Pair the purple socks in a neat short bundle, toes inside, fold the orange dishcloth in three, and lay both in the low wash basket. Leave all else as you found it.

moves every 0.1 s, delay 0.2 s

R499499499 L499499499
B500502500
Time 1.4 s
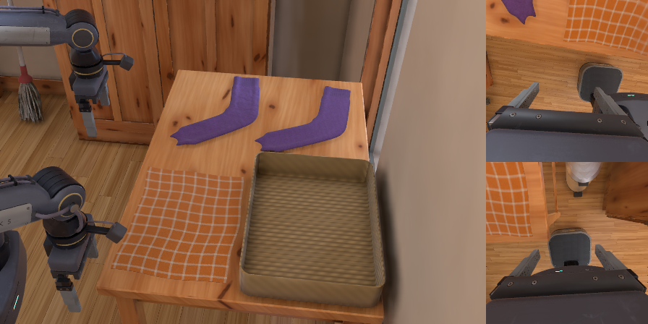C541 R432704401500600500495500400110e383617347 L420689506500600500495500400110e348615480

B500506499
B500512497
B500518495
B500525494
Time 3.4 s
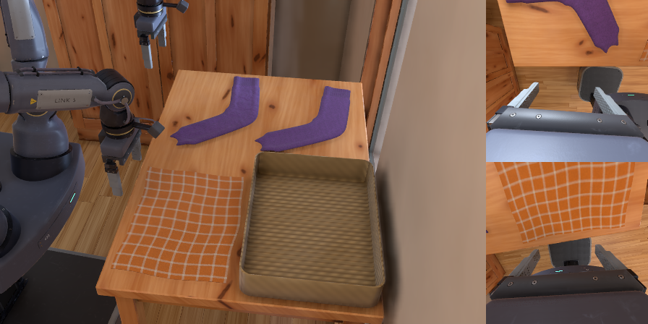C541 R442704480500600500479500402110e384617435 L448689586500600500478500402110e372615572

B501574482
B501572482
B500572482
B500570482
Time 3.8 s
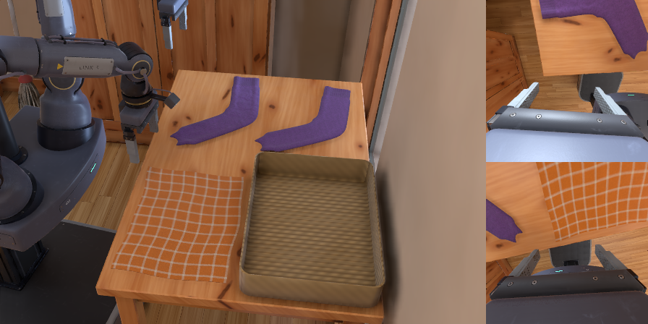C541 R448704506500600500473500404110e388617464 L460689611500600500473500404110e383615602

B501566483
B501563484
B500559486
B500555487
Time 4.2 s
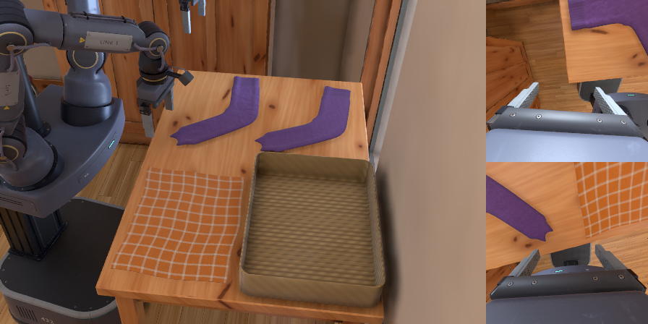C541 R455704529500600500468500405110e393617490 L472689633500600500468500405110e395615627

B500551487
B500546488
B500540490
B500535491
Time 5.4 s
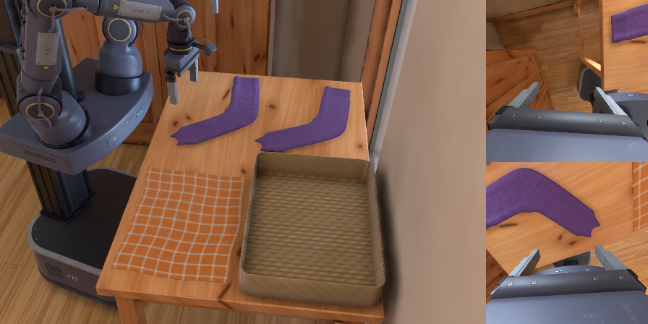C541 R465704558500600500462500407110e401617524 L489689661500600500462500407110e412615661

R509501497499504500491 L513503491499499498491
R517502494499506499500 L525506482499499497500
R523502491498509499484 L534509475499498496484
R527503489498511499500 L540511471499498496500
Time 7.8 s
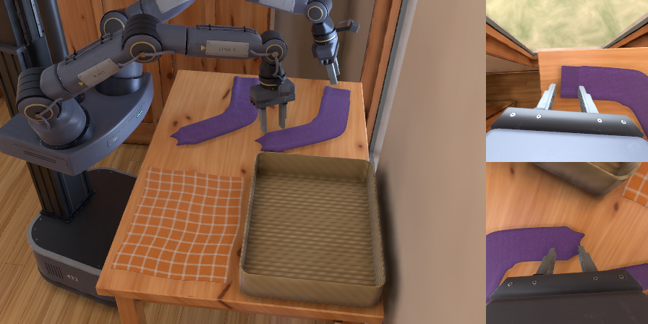C541 R527721537505599486407500463044e446654538 L578721599532594490475498403044e485656629

hold
hold
hold
hold
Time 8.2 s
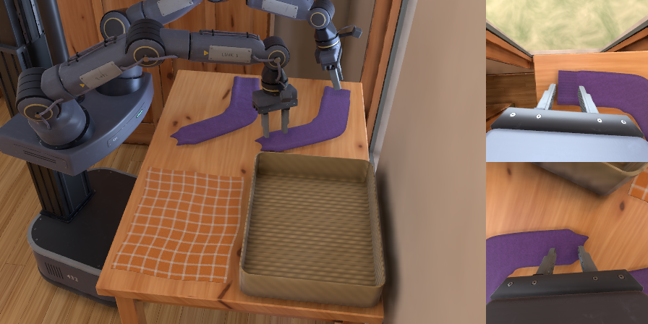C541 R528723537506599486407500464044e447655538 L580723598533594489475497403044e486658629

hold
L498498500
R498498500
L498498500
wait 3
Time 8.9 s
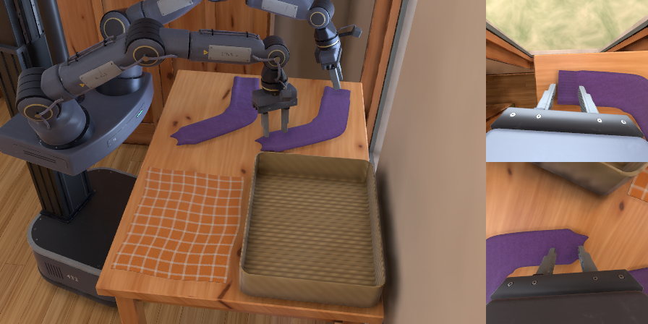C541 R528723537506599486407500464044e447655538 L579722598533594489475497403044e486657629

R498501499 L498500499
R498503499 L498503499
R498505499 L499504500
R498505500 L499505500
R499505500 L498505500
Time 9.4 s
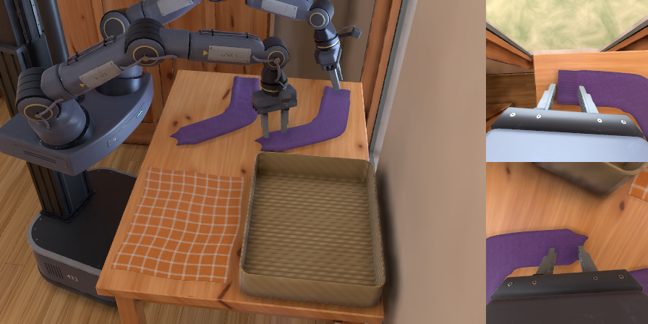C541 R528724537506599486407500464044e447655538 L579724598532594489475497403044e486658629

R499505500 L498505500
R498505499 L499504500
R498505499 L499504499
R498505499 L498504500
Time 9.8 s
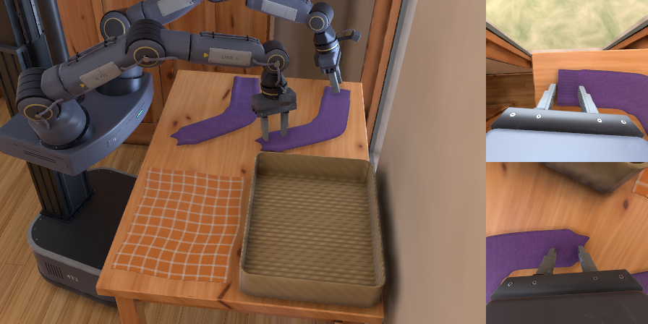C541 R528727537506599486407500464044e447655538 L579726598533594489475497403044e486658629

R499505500 L498505500
R499505500501500500500 L499505500
R498505500 L499505499
R498505499 L499505500
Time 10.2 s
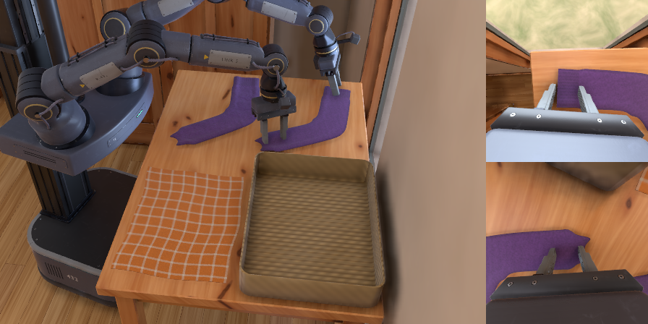C541 R528729537506599486407500464044e447656538 L579729598533594489475497403044e487659629

R499505499500500500497 L498505500500501500500
R498507499500500501496 L498506500
R499499500500500500508 L499499500500500500497
hold
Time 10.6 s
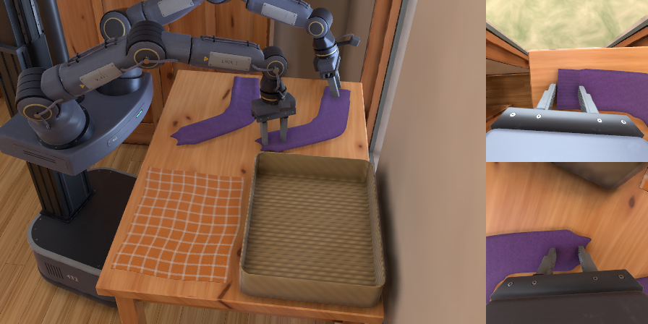C541 R528730537506599487407501464044e448656538 L579730598533594488475497403044e487659630

L499499500501500500500
hold
hold
hold
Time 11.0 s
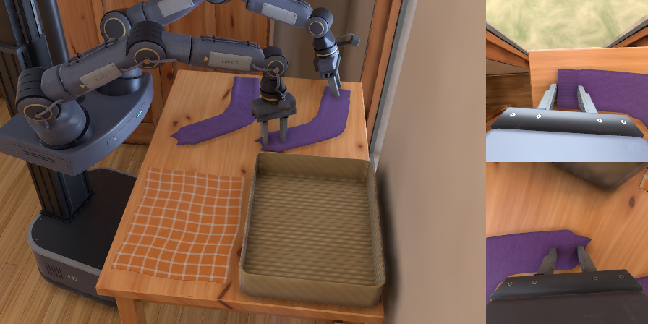C541 R528730537506599487407501464042e447656538 L579730598533594489475497403041e487659629

R498501499 L498501500
R499503499500500500491 L498502500501500500492
R499503500 L498502499
R500503500500500501490 L499503498500500500491
R502503501 L498503497
R503503501 L498503496500500500492
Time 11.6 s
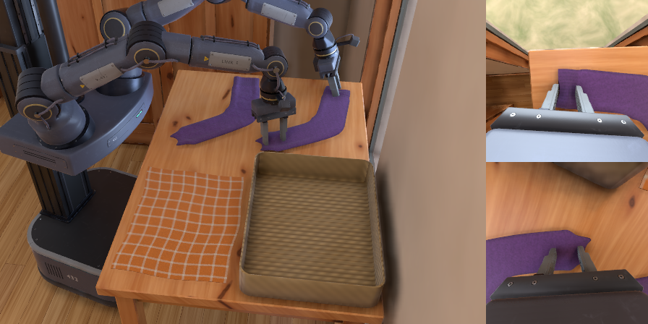C541 R528730537506599487407501464042e448657538 L579730597533594489475497403026e487659629

R503503501500500500490 L498503495
R504503502500500500490 L498503495501500500493
R504503502500500500490 L497503493
R503503501500500500490 L497503494501500501495
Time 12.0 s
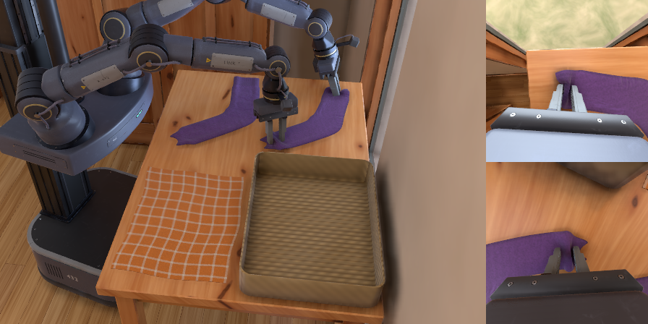C541 R530730538506599487407500464022e449660539 L579730596533594488475497403010e487659628

R503502501500500500494 L497502493
R504502501500500500494 L497502494
R503501501 L497501495
R502501501 L497501496
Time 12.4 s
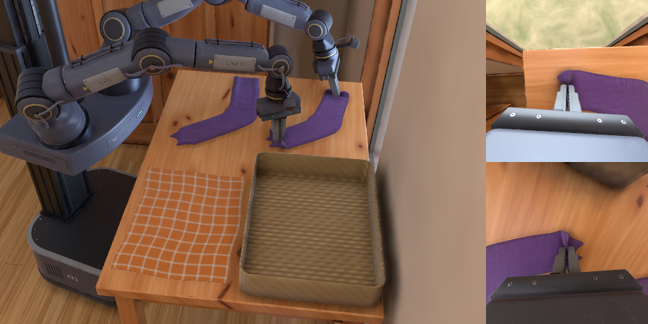C541 R532730539506599487407500464004e451663540 L578730594533594489475498403003e487660627

L498501497
hold
hold
R498494500 L497494499
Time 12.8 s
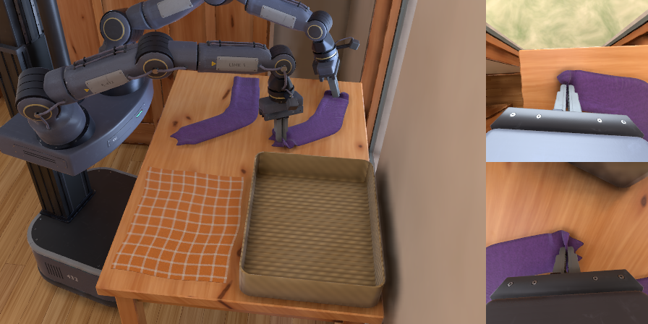C541 R533730539505599487407500464004e451665540 L578730593533594490475498403003e487659626

R495485500500499500500 L494485499
R488473499501498500500 L485473500500499502500
R479465498502498501500 L475465501500498505500
R472462497502497501500 L465462501500497507500
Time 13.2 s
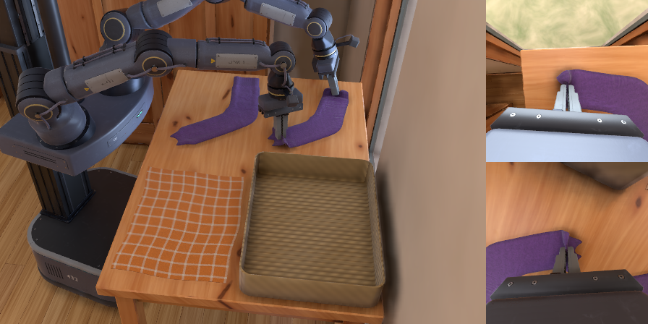C541 R531725539505599487407500463004e449660540 L576724593531594490476497403003e485655627

R467464497503496502500 L458464502501496508500
R464467497503496502500 L455467503502496508500
R463470496503496502500 L454470503502496509500
R460476496504495502500 L450476503501495510500
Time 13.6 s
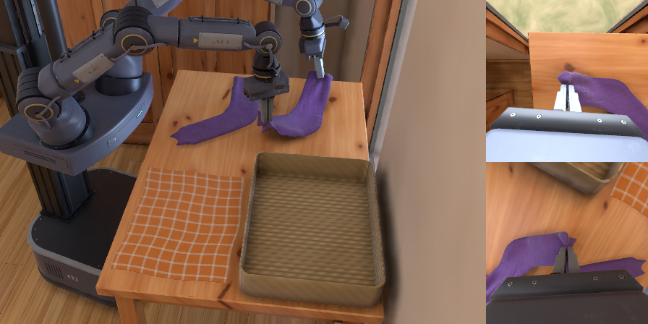C541 R518709538504600491409500458004e438642535 L560709594522597492481496402003e475641631

R458484496504495502500 L448484503502495511500
R458490495504495502500 L447490503502495511500
R461493496503495502500 L450493502502495510500
R469496497503496502500 L461496502502496508500
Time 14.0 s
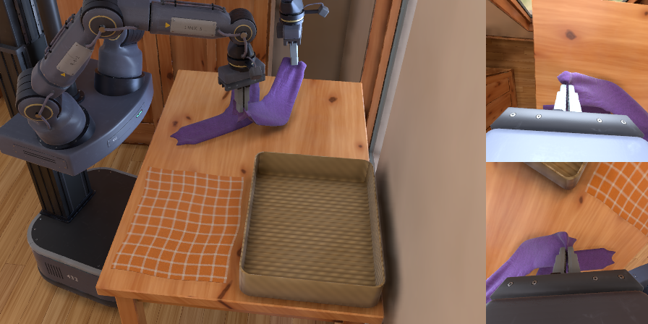C541 R501702536502600497413500451004e423629528 L538702595508600495488496401003e465631635

R480497498 L475498501501498505500
R490499499501499501500 L487499501501499503500
R496499500
hold
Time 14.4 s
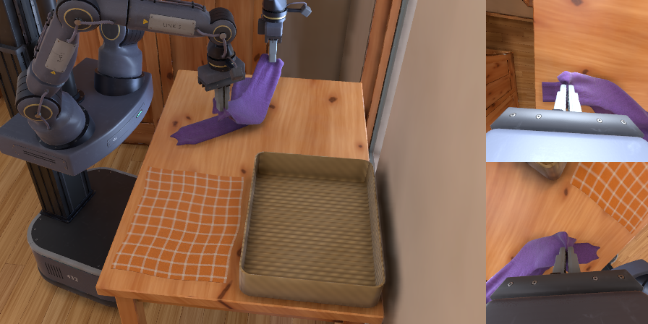C541 R492701535500600500415500448004e416624525 L527701596500600497492497400003e460627637

hold
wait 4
R494505503 L494504503
R488511507 L488511507500499500500
R482517511 L482518512
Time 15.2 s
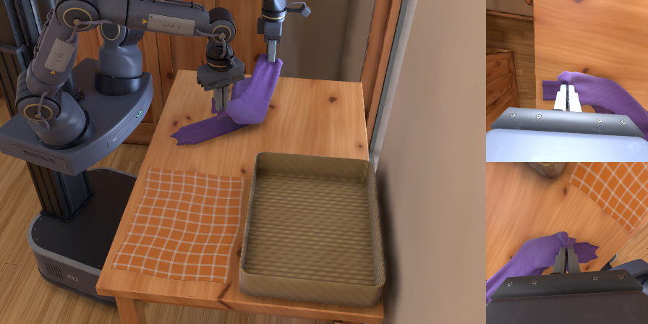C541 R492701535500600500415500448004e415624525 L526701596500600497492497400003e460626637

R478523513 L478523514
R476527514 L476527514
R477527514 L477527513
R478527513 L478528513
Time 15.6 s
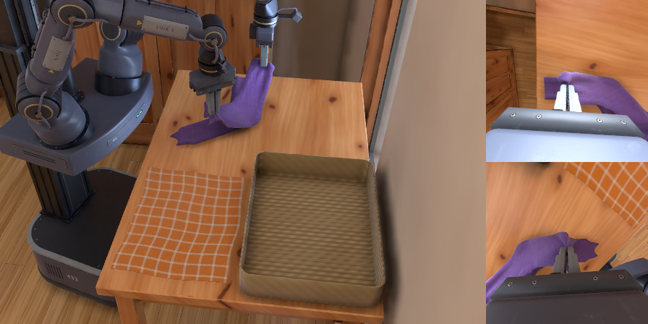C541 R484710540500600500415500448004e412622525 L519709601500600497493497400003e455624642

R479527512 L480527512
R483526510 L483526510
R487523507 L487523507
R492518504 L492517504
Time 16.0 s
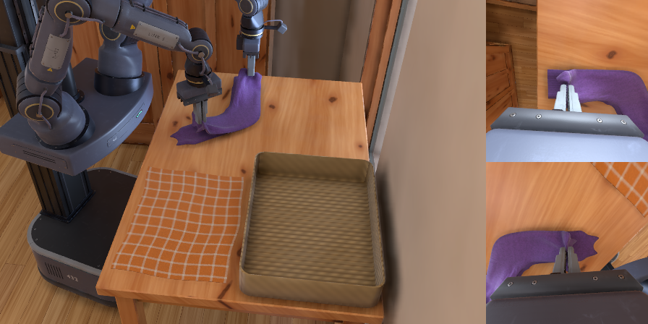C541 R475721545500600500415500448004e412621527 L510722606500600497493497400003e453623644

R496512501500500500510 L496512502500500499511
R498505500
L499501500
R499500500
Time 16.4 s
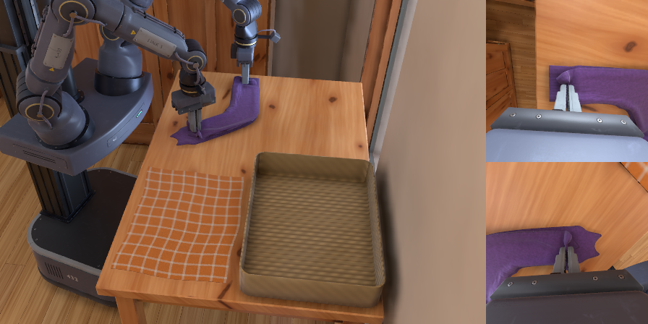C541 R473728547500600499415500448004e413622527 L508729608500600497493497400003e454624644

hold
hold
L499499500
hold
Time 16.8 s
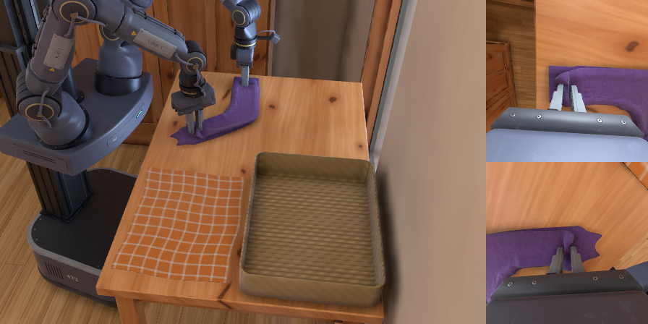C541 R473729547500600500415500448014e413622527 L508729608500600497493497400014e454624644

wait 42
R499499499501500500514 L499499501500500500514
R497499498 L499499504
R494500497500500500526 L500499509500500500520
R493500497 L500499513
R493499496500500499534 L500498515500500500518
R493499496 L500498516
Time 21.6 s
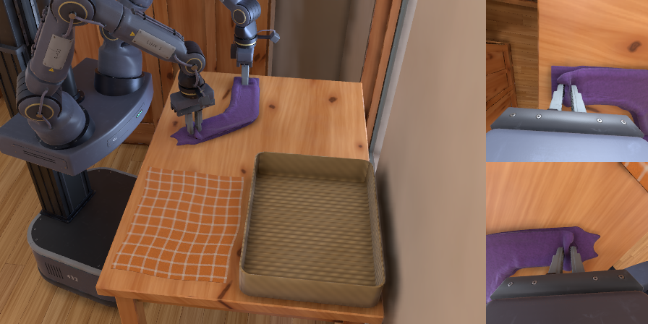C541 R471729546500600500415500448016e412622527 L508729610500600497493497400025e454623646

R493499496500500500500 L500496516500500500504
R494500497 L500489515
R496500498 L500482512
L499486506
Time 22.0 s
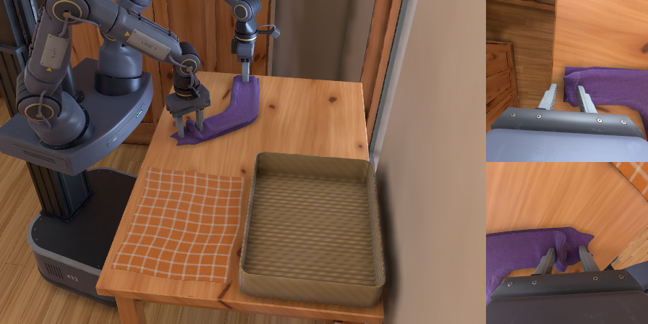C541 R469729544500600500415500448048e410621525 L508727617500600497493497400040e451622649

R499499499 L499494502
hold
hold
hold
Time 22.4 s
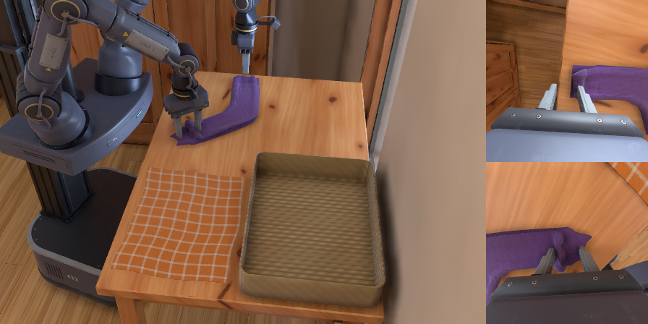C541 R468729544500600500415500448048e410621525 L508723620500600497493497400040e449621650

hold
hold
L500500500
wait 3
R499501500500500499500 L499496502
R499503500501500498500 L499492505
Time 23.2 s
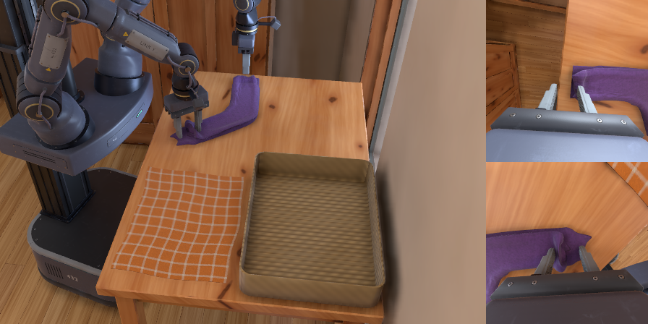C541 R468729544500600500415500448048e410621525 L509723620500600497493497400040e449622650

R499504500 L499487510
R499505500501500499491 L500483514500500500503
R499504500 L501483518
R500503501500500500481 L502485521500500500508
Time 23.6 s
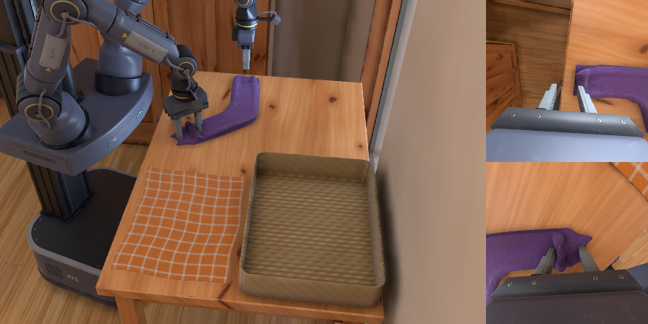C541 R468730544502600501415503448048e410621525 L509719624500600497493497400040e446620652

R502503502 L502489524
R503503502500500500477 L503492525500500500505
R502503502 L503493525
R502503502500500501490 L502494524
